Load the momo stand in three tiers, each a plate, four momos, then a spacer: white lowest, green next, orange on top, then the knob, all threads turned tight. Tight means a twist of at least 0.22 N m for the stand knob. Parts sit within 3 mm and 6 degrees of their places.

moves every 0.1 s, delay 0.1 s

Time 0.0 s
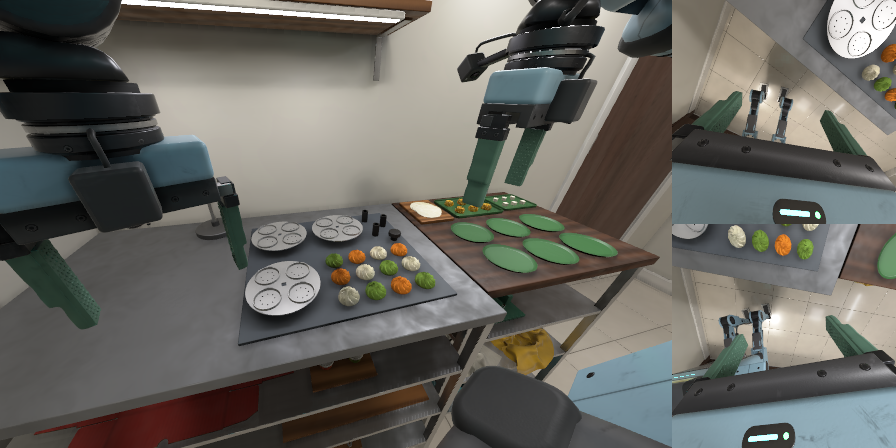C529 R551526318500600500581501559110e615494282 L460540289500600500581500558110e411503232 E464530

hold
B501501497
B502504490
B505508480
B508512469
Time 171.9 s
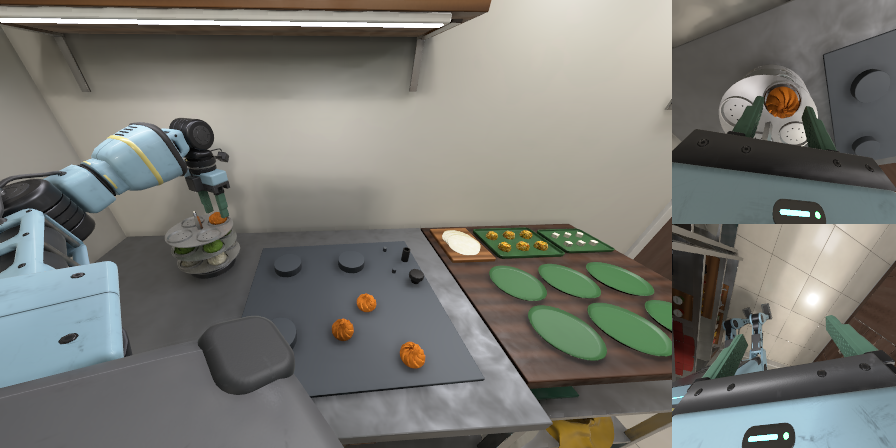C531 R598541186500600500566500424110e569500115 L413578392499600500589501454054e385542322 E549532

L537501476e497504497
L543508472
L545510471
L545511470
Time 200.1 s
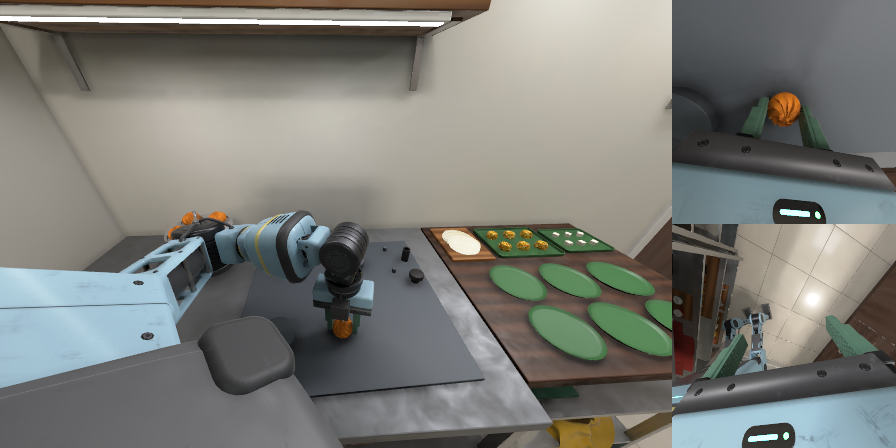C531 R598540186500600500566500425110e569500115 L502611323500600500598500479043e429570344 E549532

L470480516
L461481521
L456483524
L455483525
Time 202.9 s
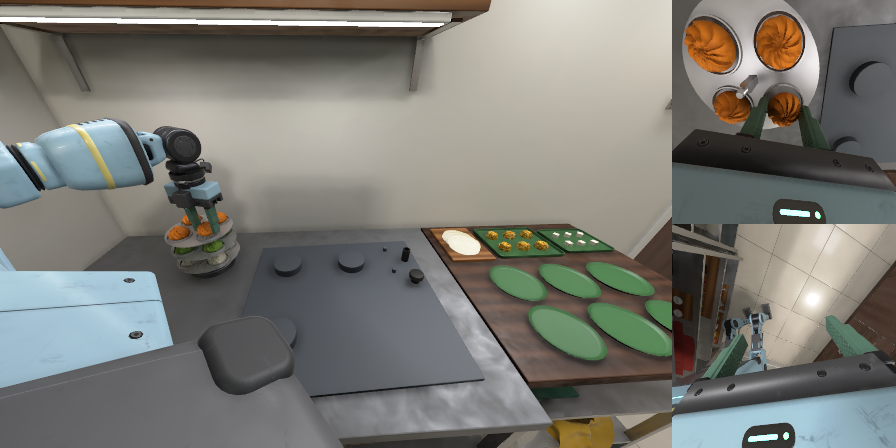C531 R598541186500600500566500424110e569500115 L413582374499600500598501479043e377527306 E549532

hold
hold
L500500500
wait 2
L500492500
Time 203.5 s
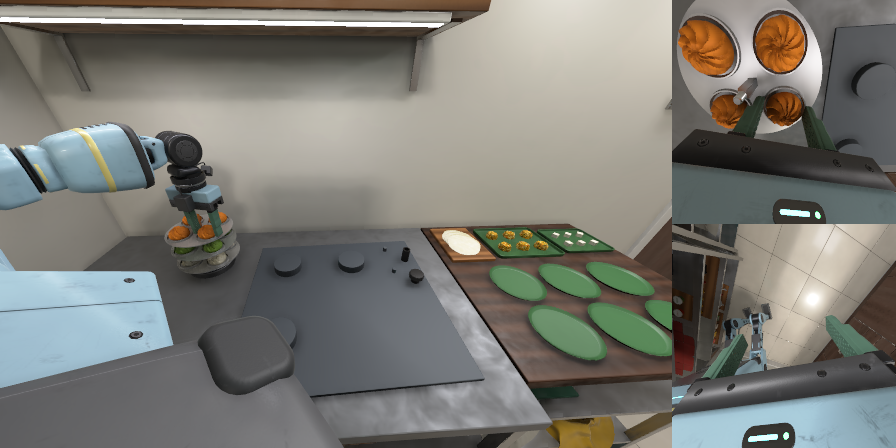C531 R598541186500600500566500424110e569500115 L413584374499600500598501479054e377527306 E549532

L501483500
L508480501
L517482501501501499486
L532492503502503499500e507508515
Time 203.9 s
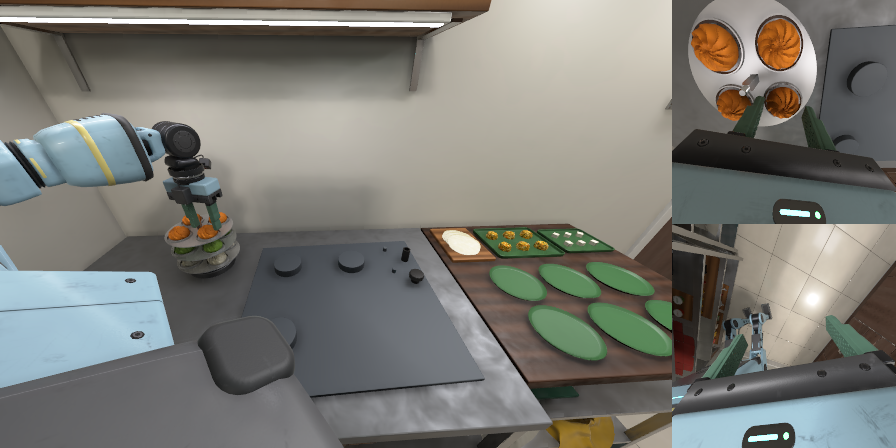C531 R598541186500600500566500424110e569500115 L415578374499600500598501479054e377526307 E549532

L545502504502504500500e511513523
L553508505502504500500e516517529
L555510505503504499500
L555511504503505499500
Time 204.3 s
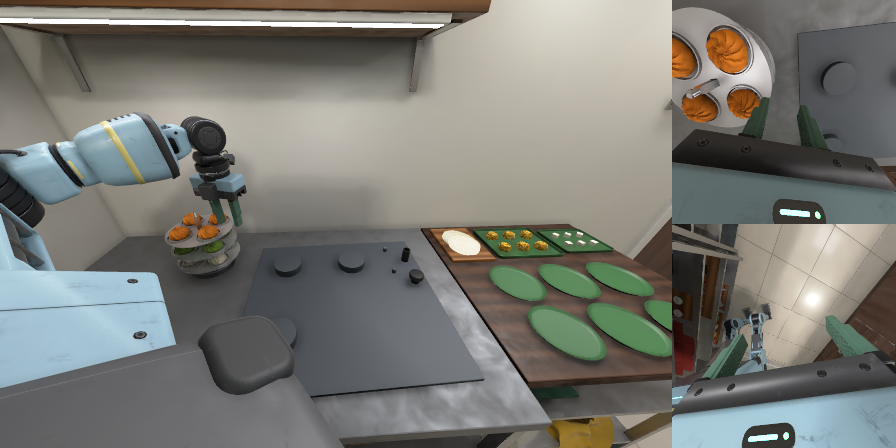C531 R598541186500600500566500424110e569500115 L432578376500600503597501475040e382531316 E549532

L555511504503505499500
L555511505503504499500
L555511505503504499500
L555511505503505499500
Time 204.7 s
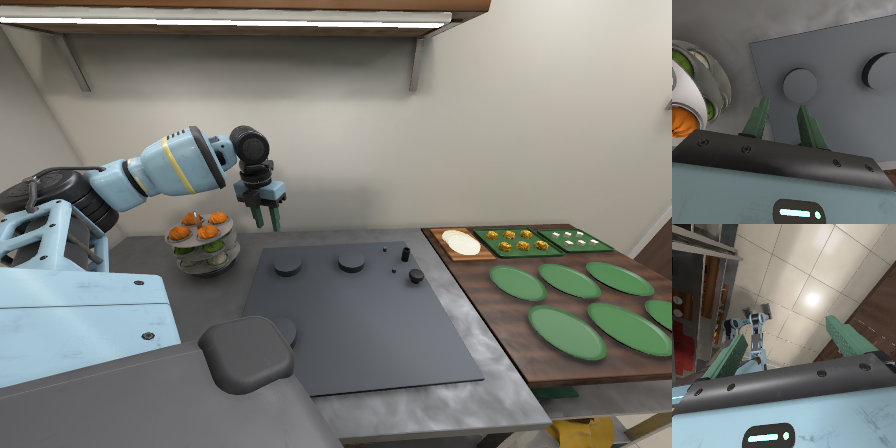C531 R598541186500600500566500424110e569500115 L456582377502600508595501468040e394542330 E549532

L555511505503505498500
L555511505503504498500e545526522
L555511504503504499500
L555510504503505499500
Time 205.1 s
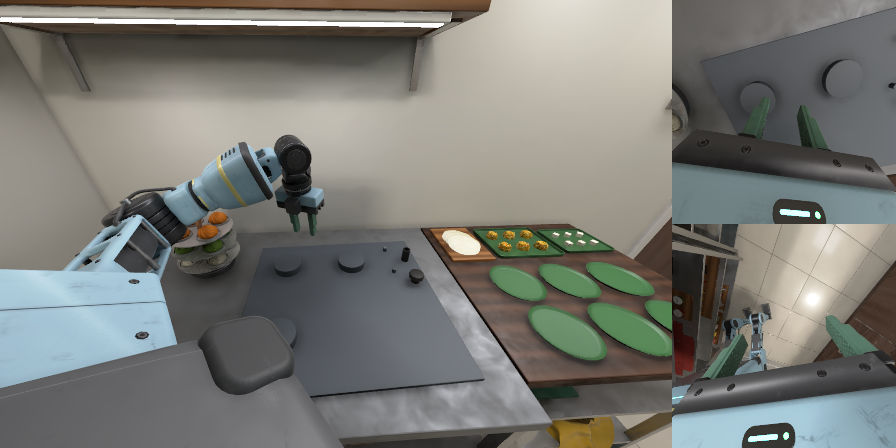C531 R598541186500600500566500424110e569500115 L481587380504599512592500462040e412556341 E549532

L555511504503505498500
L555511505503504498500
L555511505503504499500
L555511504503505499500
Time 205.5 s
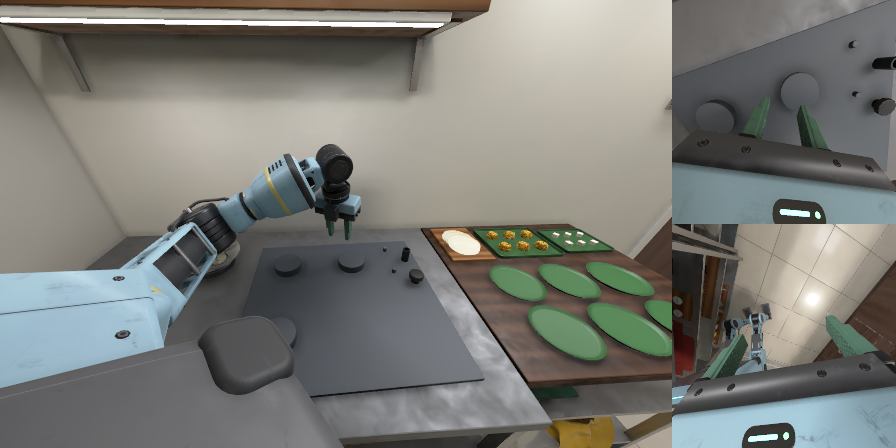C531 R598541186500600500566500424110e569500115 L505591381507599515590500455040e433564347 E549532

L556511504503505498500
L556511504503504498500
L555511504503504498500
L554510505503505498500e545496493
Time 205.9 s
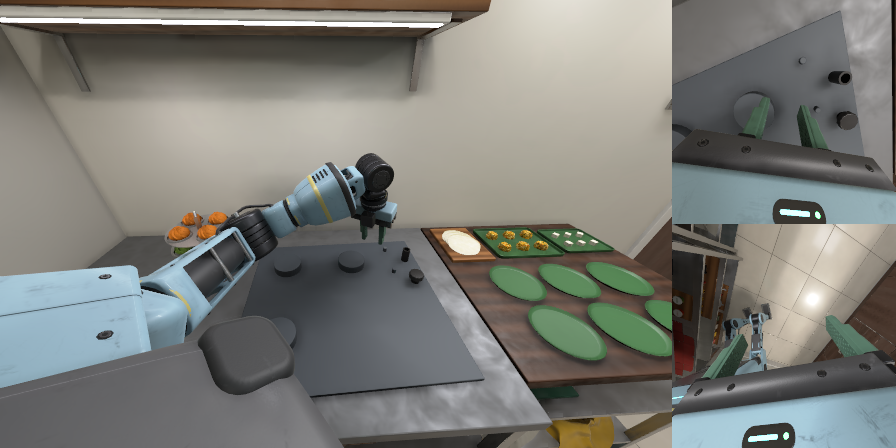C531 R598541186500600500566500424110e569500115 L529596383510598519586501450040e455567347 E549532

L551510505503504498500e543495490
L539508503502503498500e534495491
L525505502502502498500
L511502502
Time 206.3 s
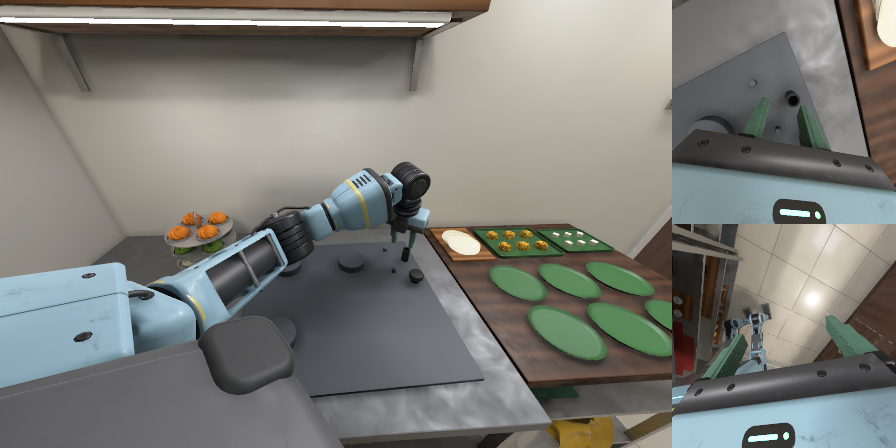C531 R598541186500600500566500424110e569500115 L550600384513597521583501444040e474565343 E549532

L503501501
L500500501
hold
L500501500
L500505500
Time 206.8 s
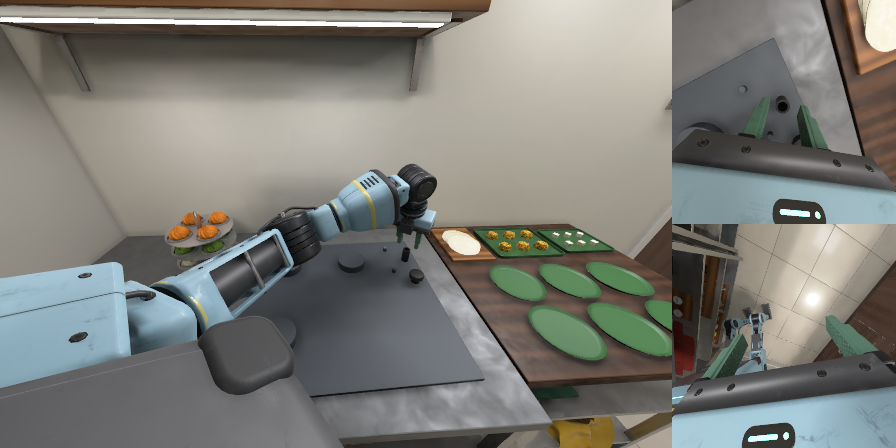C531 R598541186500600500566500424110e569500115 L553601385515596522583501444040e477565342 E549532

L499509500
L499515500
L500519500
L500517500
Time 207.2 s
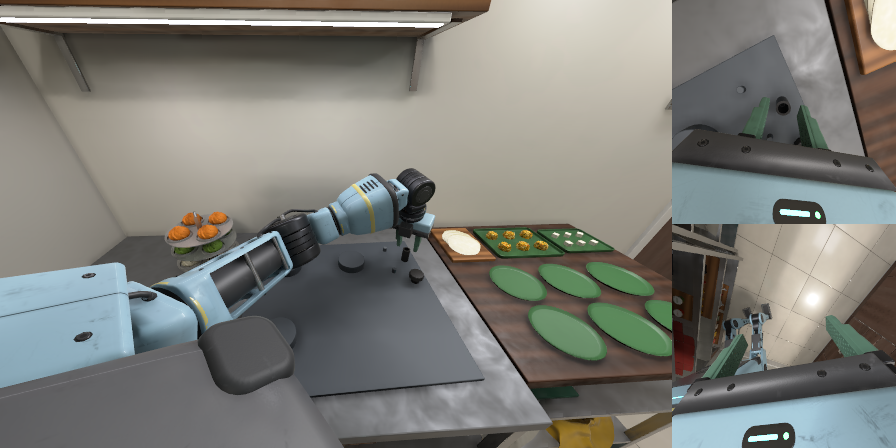C531 R598541186500600500566500424110e569500115 L553605385515596522583501444040e476567342 E549532

L500511500
L500505500
L500501500500501500500
hold
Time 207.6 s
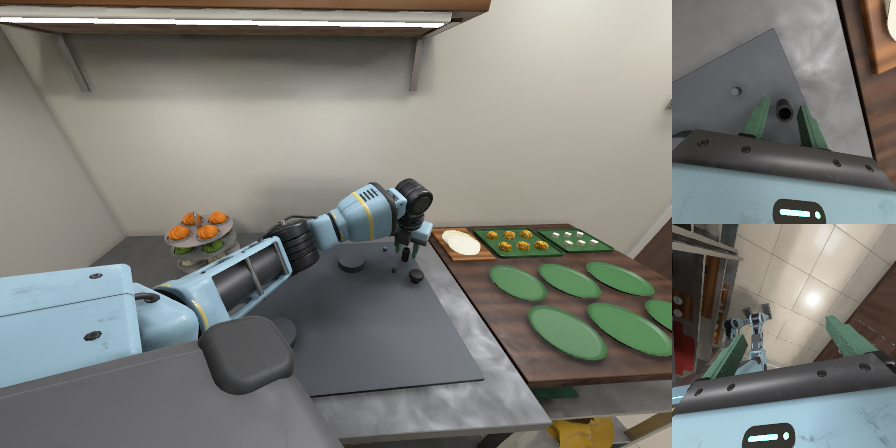C531 R598541186500600500566500424110e569500115 L553610385515596522583501444040e476569341 E549532

L500500500500500500460
hold
hold
hold
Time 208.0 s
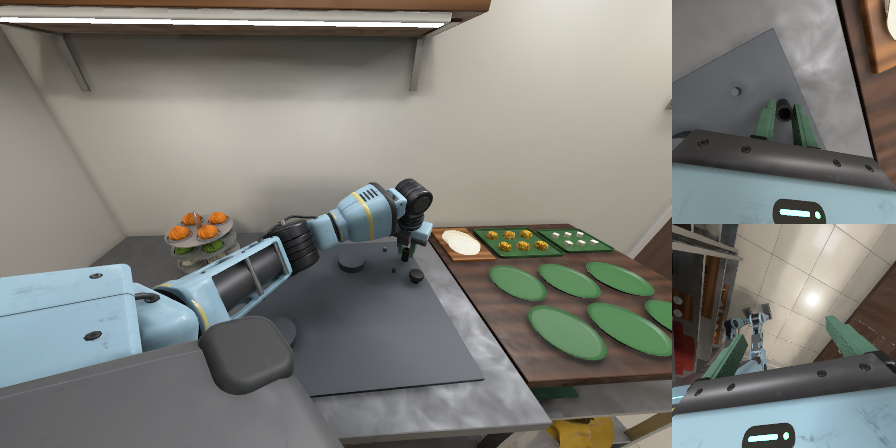C531 R598541186500600500566500424110e569500115 L553610385515596522582501443021e476569341 E549532

hold
hold
L500492500
L499484500
L491480500500499500500
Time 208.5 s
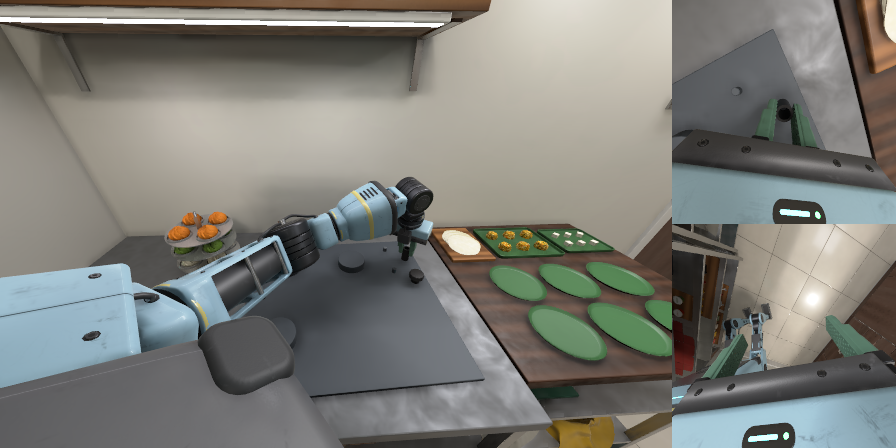C531 R598541186500600500566500424110e569500115 L553607385515596522582501443021e476569341 E549532

L480481500500497501500
L466482501500495500500
L455483500499494500500
L449485500499494500500e453498510
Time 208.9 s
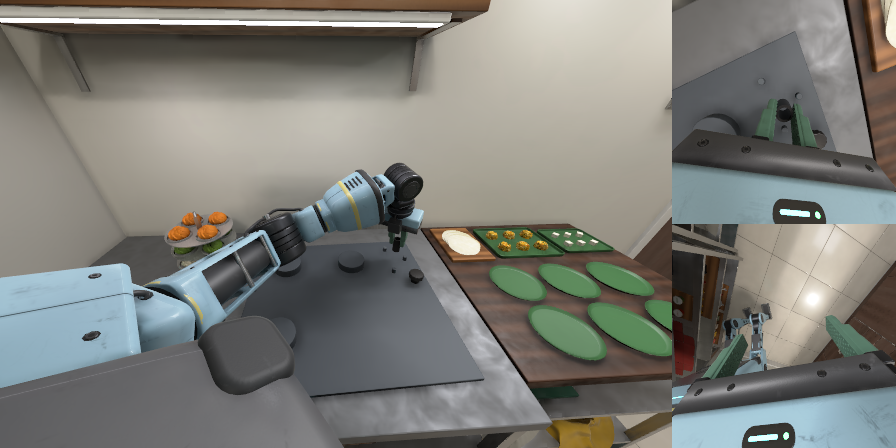C531 R598541186500600500566501424110e569500115 L542599385513596523585501448021e468567344 E549532

L448485500500494500500
L447486500500493501500
L447486499499493501500
L447486499499493501500
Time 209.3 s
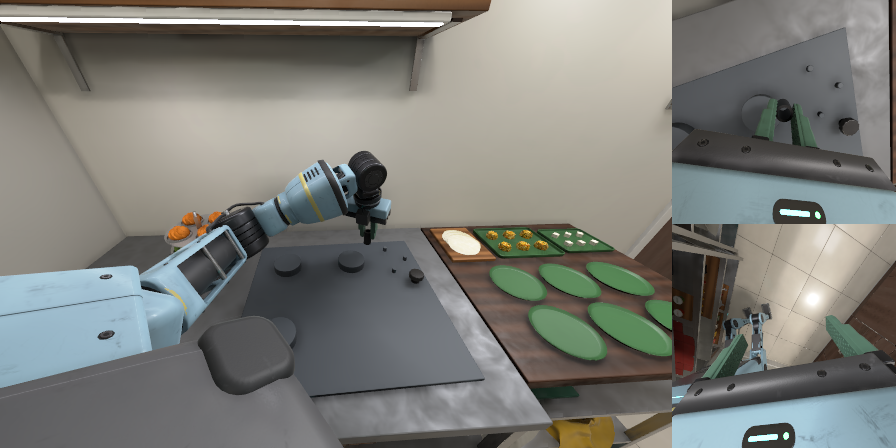C531 R598541186500600500566501425110e569500115 L520593385511596525590501456021e448566347 E549532

L446486500500493500500
L447486500500493500500
L448486500499493500500
L447485500499493500500
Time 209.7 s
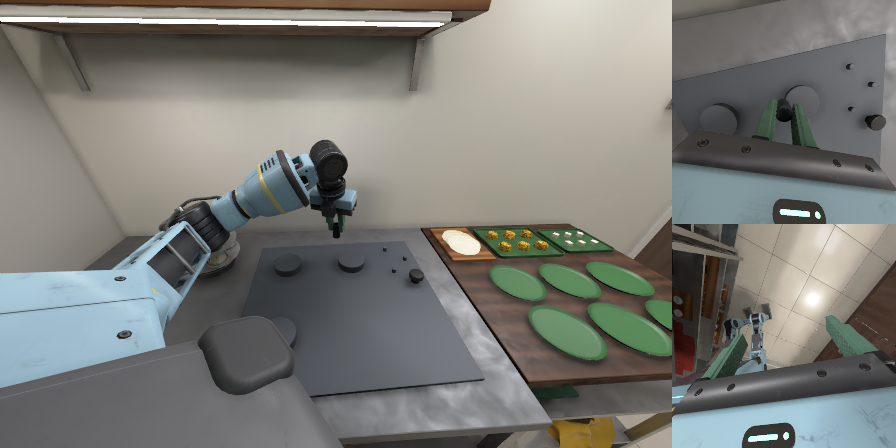C531 R598541186500600500566501424110e569500115 L497587385508596525594501466021e427562346 E549532

L447485500500493501500
L448486499500493501500
L448486499500493500500
L448485500500493500500
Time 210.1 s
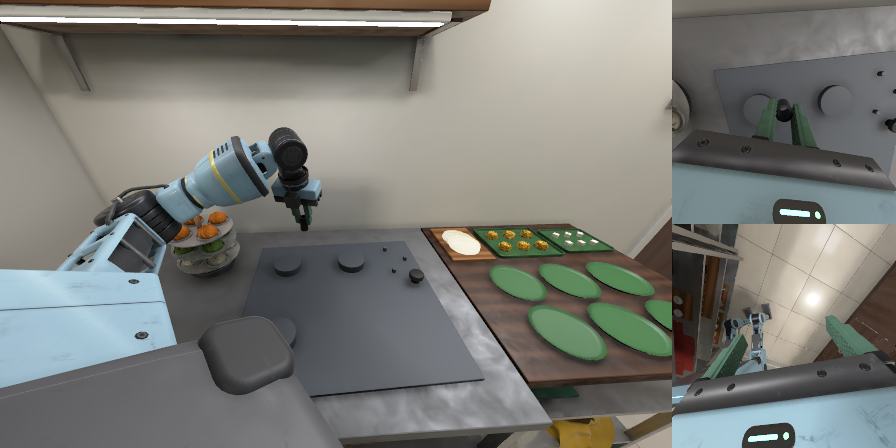C531 R598541186500600500566501424110e569500115 L474581384505596526597501476021e408554339 E549532

L448485500499494500500
L448486499499494500500e466466469
L448486499500493500500e470471468
L447485499500493500500e474476468
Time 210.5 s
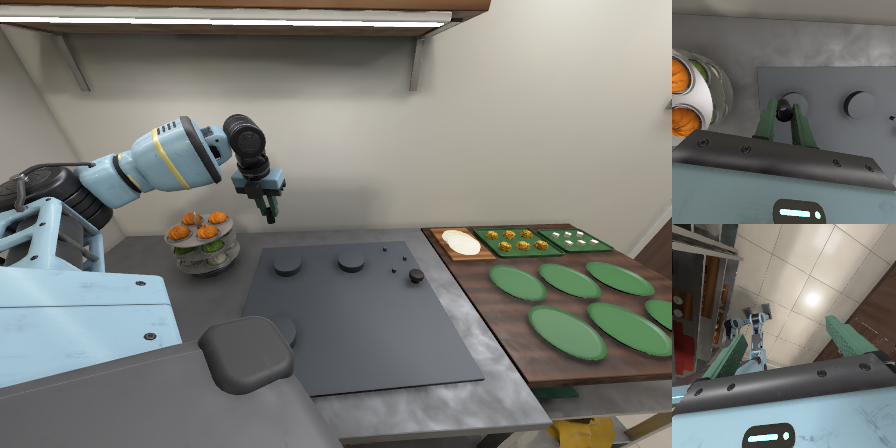C531 R598541186500600500566501424110e569500115 L451574384503597526599501486021e391539327 E549532

L447485500500493500500
L448486500500493500500
L448486500500493500500
L449486499500493501500
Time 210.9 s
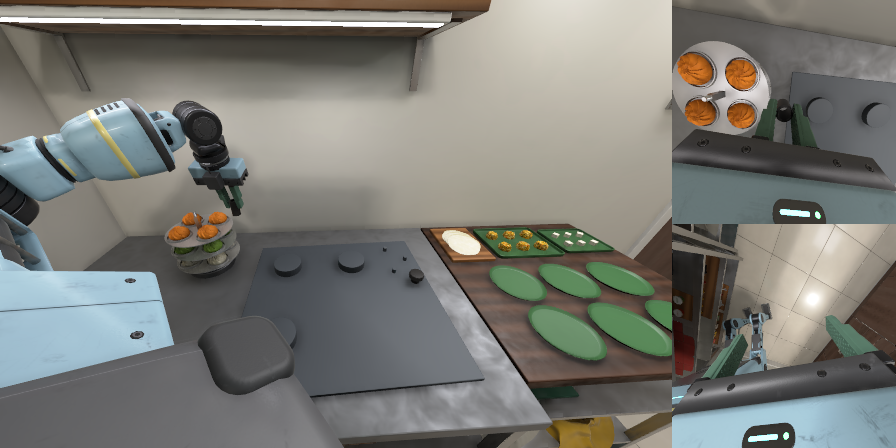C531 R598541186500600500566501424110e569500115 L428568384500597526600500496021e380530313 E549532

L453487499500494501500
L464490499500496500500
L477494500500497500500
L489497501
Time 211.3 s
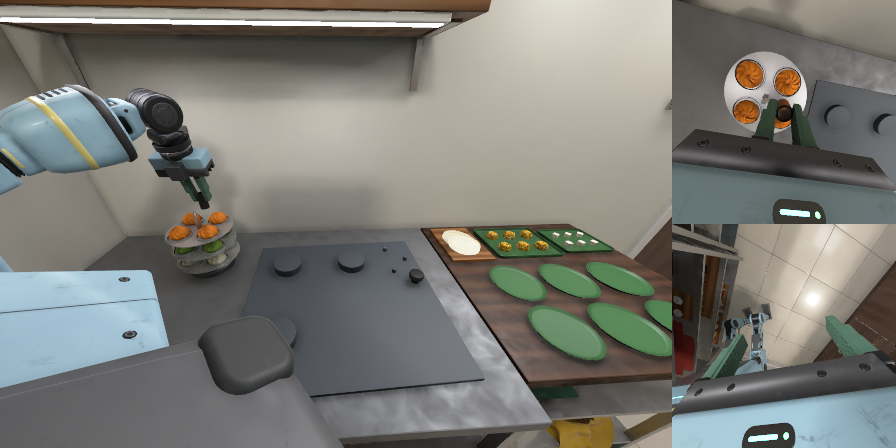C531 R598541186500600500566501425110e569500115 L410563384498597526600500504021e376526304 E549532

hold
L500500500
hold
L500500499
L495501498
